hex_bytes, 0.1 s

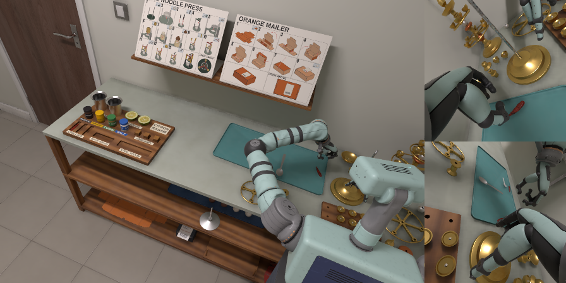R 708 933 691, 1 100 -1, -55 1 83, 59, tips 13 -10 103, 13 85 105, 5 37 63. L 617 918 860, 0 100 0, -100 0 -9, 11, tips 15 -23 90, 15 -56 91, 5 -37 62. Base. Camera 1056, 7 70 71, 100 -9 0

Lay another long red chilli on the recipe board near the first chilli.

80080080080080080048580081B8047F67DD8028008008007EA7E8843800800800DC1800800800800800800800800800800800800
